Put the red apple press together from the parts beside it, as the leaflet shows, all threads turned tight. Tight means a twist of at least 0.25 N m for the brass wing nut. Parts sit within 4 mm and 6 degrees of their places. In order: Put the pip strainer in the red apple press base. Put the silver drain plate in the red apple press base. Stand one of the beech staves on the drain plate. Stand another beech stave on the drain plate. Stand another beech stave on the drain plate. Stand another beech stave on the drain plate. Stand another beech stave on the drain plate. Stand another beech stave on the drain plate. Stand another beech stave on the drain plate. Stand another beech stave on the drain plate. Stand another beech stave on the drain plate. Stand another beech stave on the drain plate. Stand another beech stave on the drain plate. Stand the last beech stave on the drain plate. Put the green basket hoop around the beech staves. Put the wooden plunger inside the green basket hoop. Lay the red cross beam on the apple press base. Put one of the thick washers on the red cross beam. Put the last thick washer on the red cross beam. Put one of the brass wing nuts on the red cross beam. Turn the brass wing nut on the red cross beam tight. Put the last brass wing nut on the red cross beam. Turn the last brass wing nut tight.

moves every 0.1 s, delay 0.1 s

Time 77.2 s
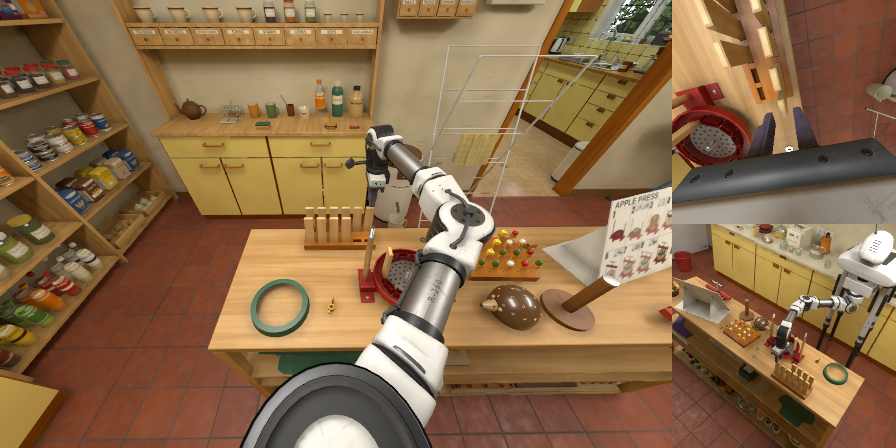C544 R534627408500600500501500600026e556573320 E500544

R500521500
R499518499
R500512500
R500507500
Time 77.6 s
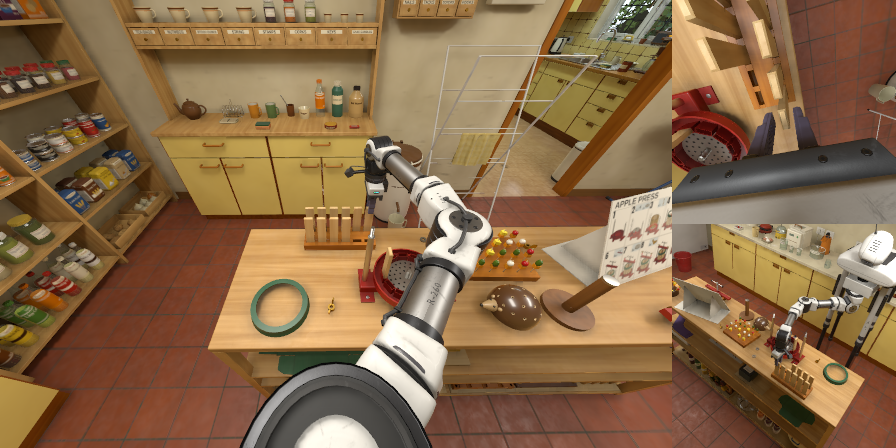C544 R534635408500600500501500600026e556577320 E500544

hold
R500501500
R500500500500500500474
hold
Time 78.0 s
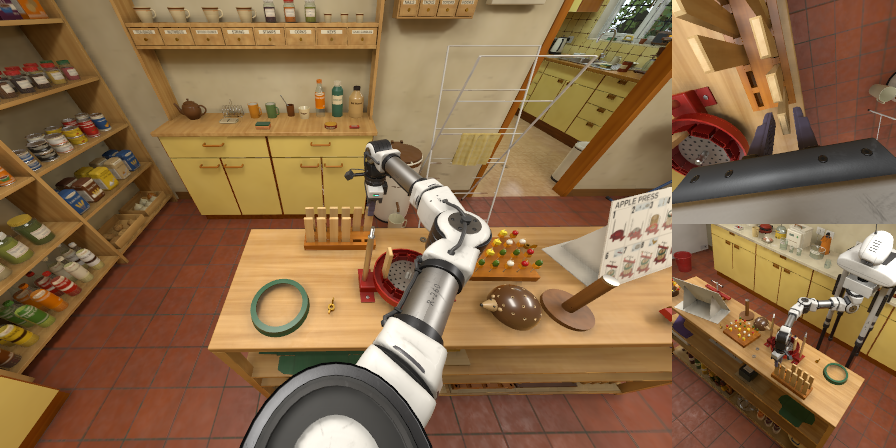C544 R534636408500600500501500600026e556577320 E500544

hold
hold
hold
hold
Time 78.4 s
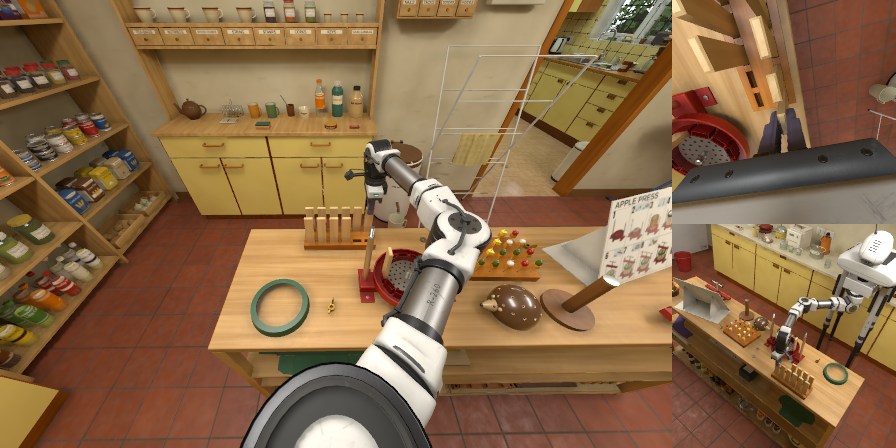C544 R534636408500600500501500600009e556577320 E500544

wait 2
R500492500
R500483500
R500475500
R502472497500499500500e502489497
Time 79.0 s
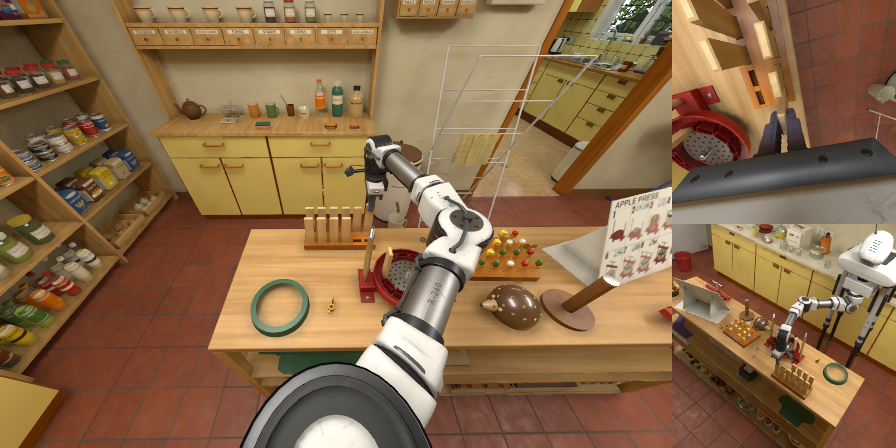C544 R534630408500600500501500600009e556574320 E500544

R507473483500493500500e516489485
R512477467500487500500e530490472
R517482454500482500500e537492464
R519486448499480500500e538494457
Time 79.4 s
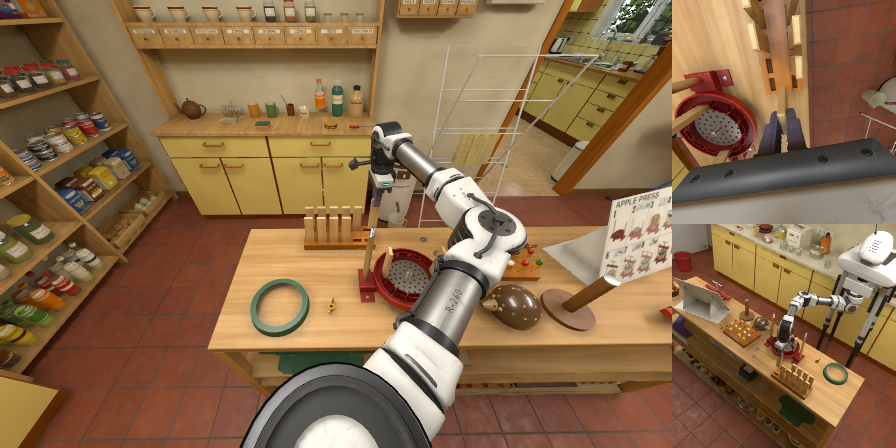C544 R538619396500600501483499599009e567569310 E500544

R520489445499478500500e536497454
R521490443499477500500
R523491443499477500500
R526491444499477500500
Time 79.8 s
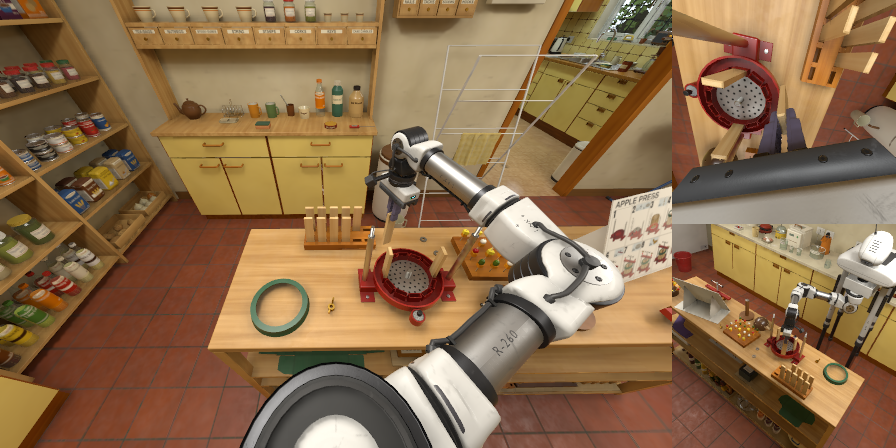C544 R547615372500600501452500588009e581568288 E500544

R531491446499476500500
R536491450499476500500e517494444
R542492457499477501500e512489446
R545495465499479500500e508494453
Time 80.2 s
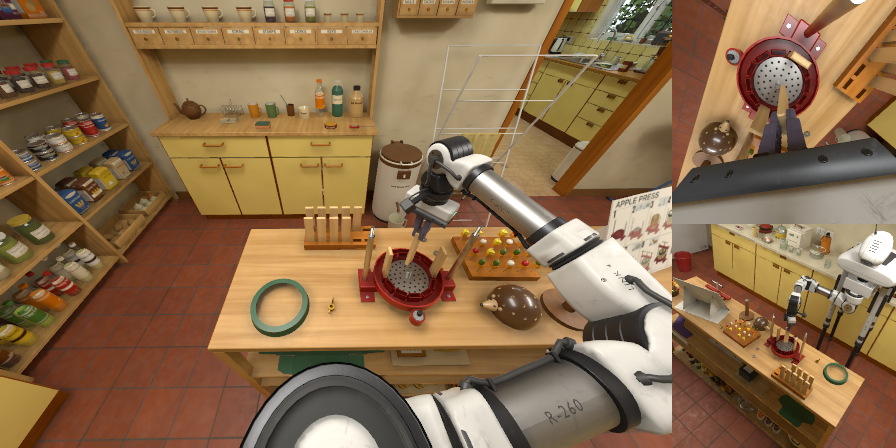C544 R562611350500600500424500565009e589566265 E500544

R539504475500484500500
R529513483500488500500
R517516491
R506515497
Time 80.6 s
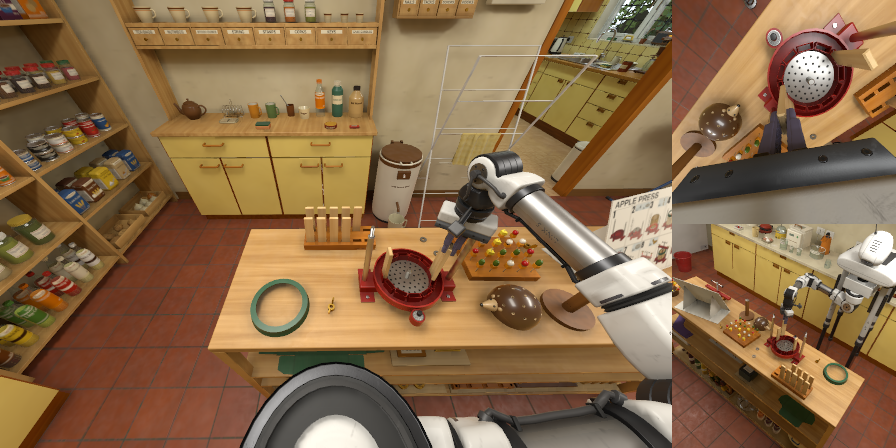C544 R575615342500600500414500551009e591569253 E500544

R500511500
R500506500
R500502500500499500500
hold
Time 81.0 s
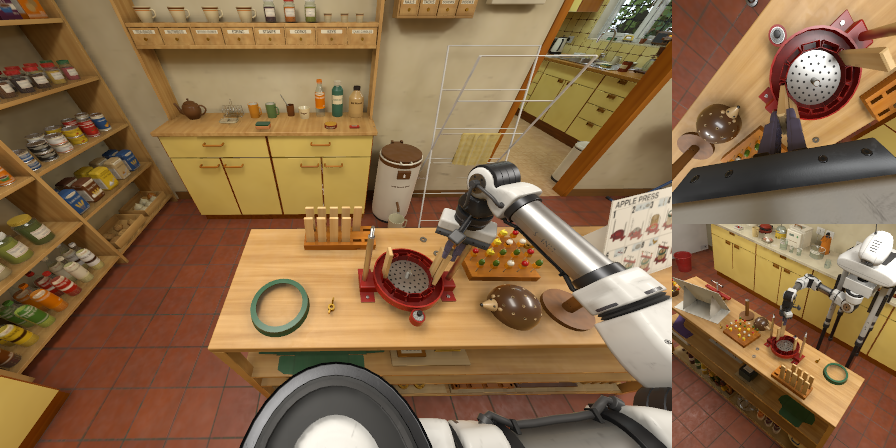C544 R576618342500600500413500550009e591571253 E500544

R500500500500500500500
hold
R500501500
R500505500
R500510500
R500516500
